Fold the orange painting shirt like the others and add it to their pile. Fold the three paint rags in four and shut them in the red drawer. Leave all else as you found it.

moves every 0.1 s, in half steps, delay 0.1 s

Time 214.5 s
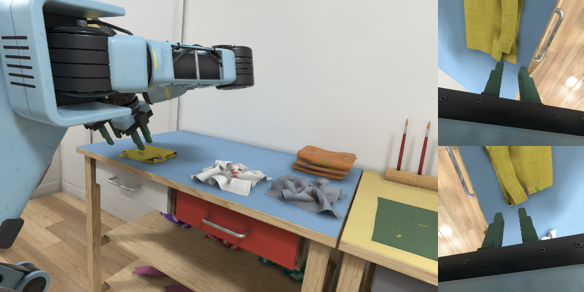C514 R445556453526587543544450574025e505494418 L416557465525587543456550425026e363491506

Re495482497 Le500480496
Re495480497 Le501480494
Re495480497 Le500480493
Re493480496 Le500480493
Re493478496 Le498478492
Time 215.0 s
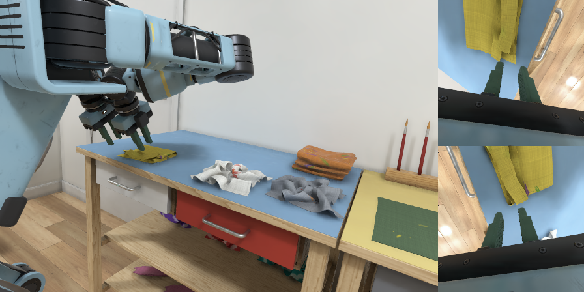C514 R445556453526586543544450574025e504489417 L416557465525587543456550426026e364486504

R498500499e491478495 Le498478492
Re491478495 Le499478490
Re493480493 Le498478492
R500500500e494482494 L500500500e498482492
Re494482494 Le497484493
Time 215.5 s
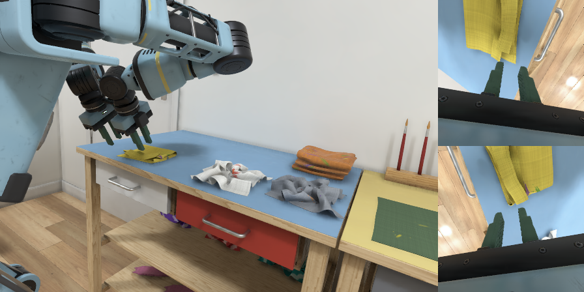C514 R445556453526586543544450574025e502483416 L416557465525587543456550425026e364480502

R500498500e496486495 L500498500e497488493
Re498490496 Le498490496
R500498500 L500498500
hold
hold
hold
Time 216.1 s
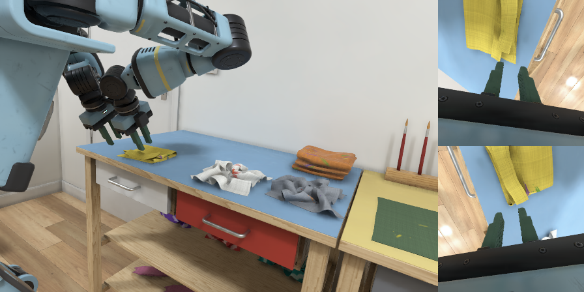C514 R445556453526587543544450575025e500480415 L416557465525587543456550425026e363477500

hold
R505500496499500502504 L499498502
R529504471492500505500 L492494509493500503500
R554508446487500506506 L485490517490500505500
R564508434485500509500e560478415 L484488523489500507500
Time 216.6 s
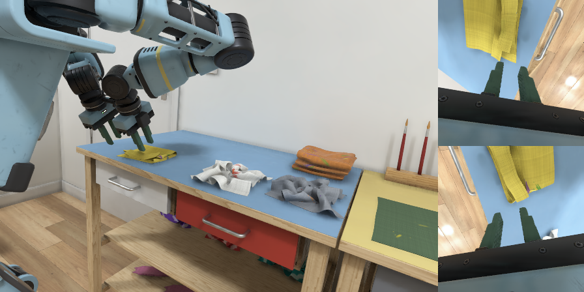C514 R447556451524588541545452576029e503479411 L415557466525588541455548425026e361476501

R565510432485500509500e555478407 L482490522486500508500
R566510435485500509500e550478399 L481490523486500508500
R564512434485500509505e543486395 L481490523488500509500
R557516434493500503500e537514387 L481490523489500507500
R550522434504500498503e525544379 L480492525489500507500
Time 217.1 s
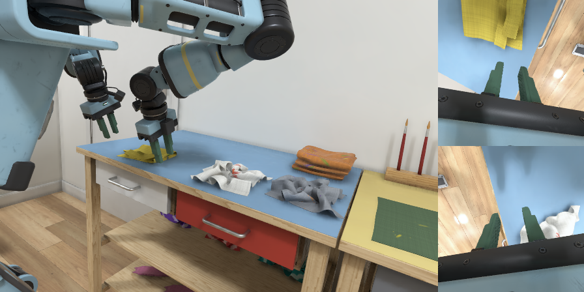C514 R465559433516595528548468581037e518474385 L410554472518594530452535420026e350470505

R547524435508500495500e516546371 L479490527489500507500
R547528435508500495503e506534372 L478494524487500506500
R548526438508500495500e495520375 L480490525489500507500
R546526437508500495500e486510378 L477492526489500507500
R546524437510500495500e478500383 L479492527489500507500
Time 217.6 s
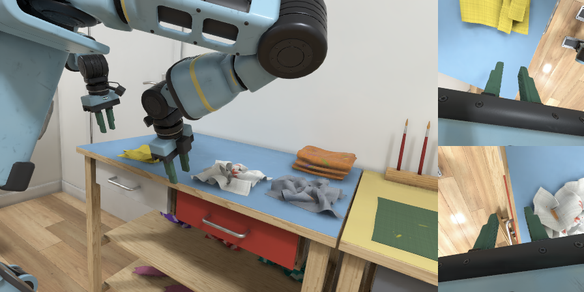C514 R479566415519593533547462580043e521484351 L404552479512597519450523416026e338466506

R546526437510502495500 L480492525489500507500
R544528445518502490500 L479494522489500507500
R542530455527500483503 L482494522489500507500
R540532459530500481500 L482496522489500507500
R540530459533500480500 L482496522490500505500
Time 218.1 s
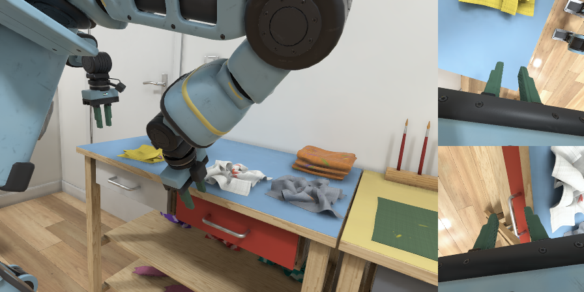C514 R491574399527584546543446573045e515482325 L399550486505599508449510415026e329464506

R538528458533500480500 L482496522491500506500e482492498
R533526462529500483500e494514494 L482496517491500506500
R520514479520500491500e497512498 L490498513
R504504493e499506502
R501498503501500498500e498502499
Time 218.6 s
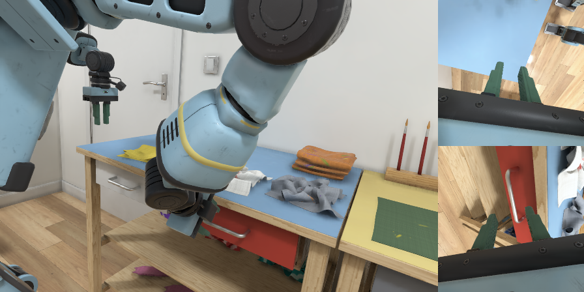C514 R500581389538565565533424556046e513484321 L394549491501600500449501414026e325464506

Re500502500
hold
hold
R509512515500502500496
R518526528500502500491
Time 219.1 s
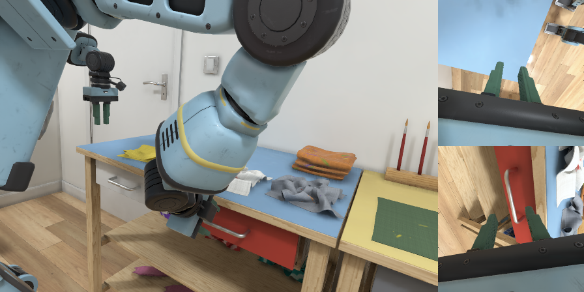C514 R500581389539565566533424556046e513484321 L394549491500600501449501414026e325463506

R521530534500502500500
R521530534500504500496
R521530534
R520528533500502500500
R517526529500502500500
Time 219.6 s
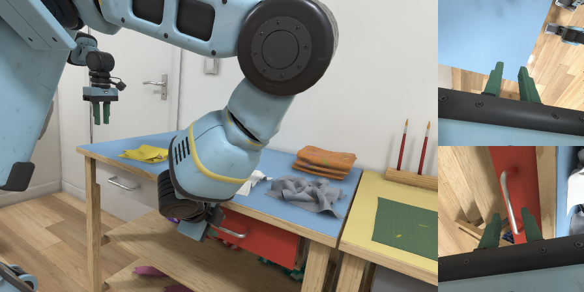C514 R506588398541564565534423554033e515491329 L394549491500600501449501414026e325463506

R514524523
R513522520
R513520520
R509512512
hold
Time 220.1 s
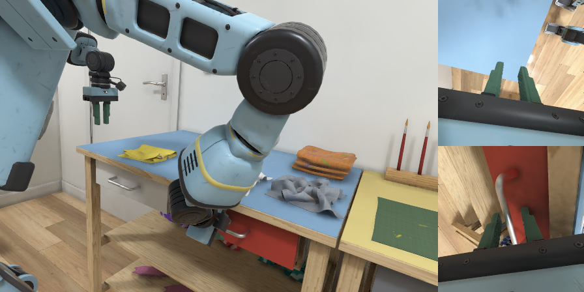C514 R510595404541564565535423554034e516497335 L394549491500600501449501414026e325463506

hold
hold
R504504505499500502488
hold
hold
